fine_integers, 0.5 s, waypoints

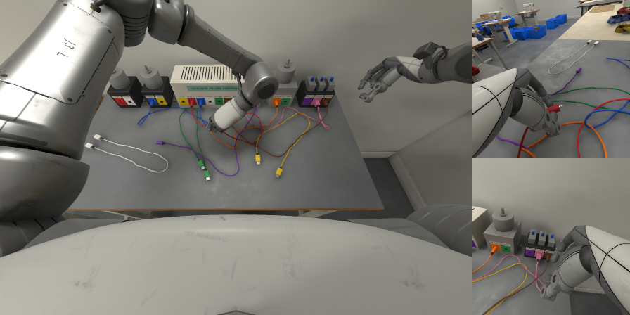R 530 -393 1048, 9 33 -94, 96 -26 0, 13, tips 16 30 122, 18 71 123, 7 47 80, -11 44 71. L 505 71 917, 29 29 -91, 70 -71 0, 2, tips 18 -38 122, 19 -65 124, 7 -48 68, -11 -47 60. Base. Head 0 62. Camera 120 -3 1390, 47 0 -88, 0 -100 0
53017,-39254,104794,-23072,-17599,-4117,1300,1634,3015,12201,1770,7143,12341,698,4728,7974,-1079,4356,7120,50528,7142,91727,-27079,-11114,-5819,198,1767,-3829,12190,1884,-6456,12365,719,-4839,6765,-1080,-4656,6033,0,0,0,-10,10810

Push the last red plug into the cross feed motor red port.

53017,-39220,104806,-23070,-17593,-4123,1270,1596,3036,12198,1707,7140,12338,696,4740,7995,-1077,4362,7057,52754,16746,91928,-27978,-9316,-6004,0,1882,-4382,12024,1933,-5870,12079,721,-4766,6832,-1079,-4664,6035,0,-3,1,-17,10806
